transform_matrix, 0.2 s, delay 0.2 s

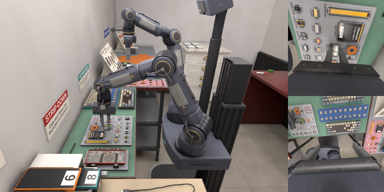R 395 -207 325, 0 0 -100, 0 -100 0, 110. L 503 87 37, 0 0 -100, 100 -1 0, 20. Base. Camera 355 907 604, -5 -90 -44, -100 4 3
right matrix: 1.000 -0.001 -0.001 0.395 -0.001 -1.000 0.001 -0.207 -0.001 -0.001 -1.000 0.325; gripper: 0.110
left matrix: 0.006 1.000 0.000 0.503 1.000 -0.006 -0.002 0.087 -0.002 0.000 -1.000 0.037; gripper: 0.020
base: 0.000 0.000 0.000

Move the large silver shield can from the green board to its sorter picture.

right matrix: 1.000 -0.001 0.000 0.395 -0.001 -1.000 0.001 -0.207 0.000 -0.001 -1.000 0.325
left matrix: 0.006 1.000 0.001 0.503 1.000 -0.006 -0.001 0.087 -0.001 0.001 -1.000 0.032
